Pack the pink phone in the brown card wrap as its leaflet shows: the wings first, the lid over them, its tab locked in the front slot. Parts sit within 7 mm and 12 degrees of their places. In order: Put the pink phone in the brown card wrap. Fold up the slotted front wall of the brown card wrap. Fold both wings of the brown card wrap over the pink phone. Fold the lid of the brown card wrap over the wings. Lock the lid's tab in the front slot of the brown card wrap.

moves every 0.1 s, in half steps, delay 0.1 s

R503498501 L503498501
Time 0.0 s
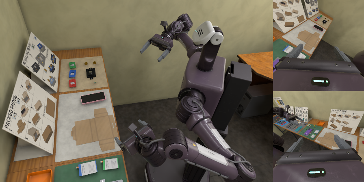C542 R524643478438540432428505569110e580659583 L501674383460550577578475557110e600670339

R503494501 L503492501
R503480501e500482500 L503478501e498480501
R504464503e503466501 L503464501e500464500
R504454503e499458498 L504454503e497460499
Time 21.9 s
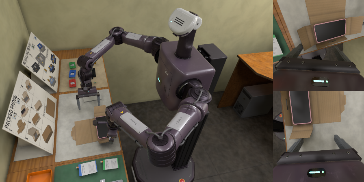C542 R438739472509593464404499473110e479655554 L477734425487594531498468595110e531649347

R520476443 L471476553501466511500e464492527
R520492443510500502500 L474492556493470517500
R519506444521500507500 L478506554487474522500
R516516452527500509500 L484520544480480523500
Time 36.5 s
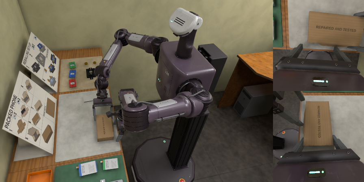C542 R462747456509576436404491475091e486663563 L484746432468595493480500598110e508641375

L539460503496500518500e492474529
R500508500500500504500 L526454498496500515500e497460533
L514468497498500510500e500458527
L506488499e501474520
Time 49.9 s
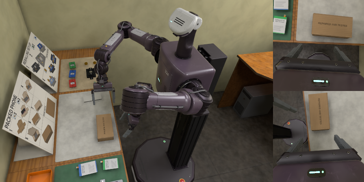C542 R462728474508590458402499480110e490652569 L492736433454588491480500598110e507629384

hold
hold
hold
hold
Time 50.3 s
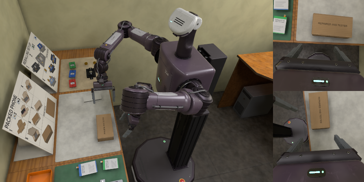C542 R462728475508591458402500480110e490651569 L492736433454588491480500598110e507629384

hold
hold
hold
hold
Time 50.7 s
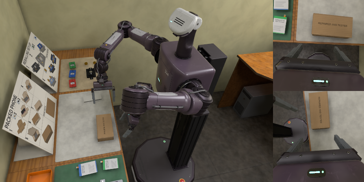C542 R462728475508591459402500480110e490651569 L492736433454588491480500598110e507629384

hold
hold
hold
hold
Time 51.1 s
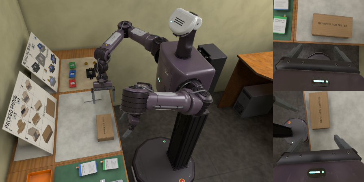C542 R462728475508591459402500480110e490651569 L492736433454588491480500598110e507629384

done
